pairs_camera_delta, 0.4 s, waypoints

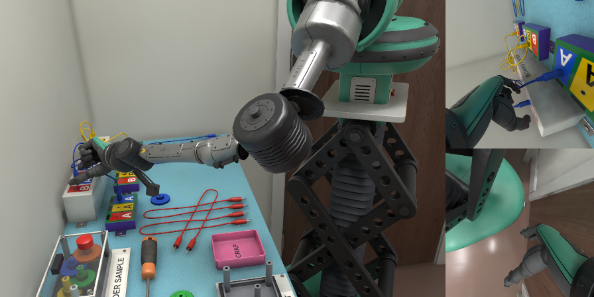R 481 298 1392, 66 75 8, -62 48 63, 96, tips 15 -12 123, 21 106 124, 4 106 125, -13 107 122, -28 104 102. L -350 60 899, -89 43 16, 7 46 -89, 36, tips 16 -13 123, 16 -83 124, 6 -44 70, -10 -40 64, -22 -40 56. Base. Camera 1319, -3 -91 -42

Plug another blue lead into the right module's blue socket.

R: position x=+0 y=+0 z=+0 thumb thumb_x=+0 thumb_y=+0 thumb_z=+0 index index_x=+0 index_y=+0 index_z=+0 middle middle_x=+0 middle_y=+0 middle_z=+0 ring ring_x=+0 ring_y=+0 ring_z=+0 | L: position x=+91 y=-66 z=+27 rotation rx=-0.7 ry=+7.2 rz=-21.6 grip=+12 thumb thumb_x=+0 thumb_y=+9 thumb_z=+1 index index_x=-1 index_y=-7 index_z=+0 middle middle_x=+0 middle_y=+1 middle_z=+5 ring ring_x=+0 ring_y=+0 ring_z=+2 little little_x=+0 little_y=+0 little_z=+3 | base forward=+0 left=+0 turn_left=+0.0
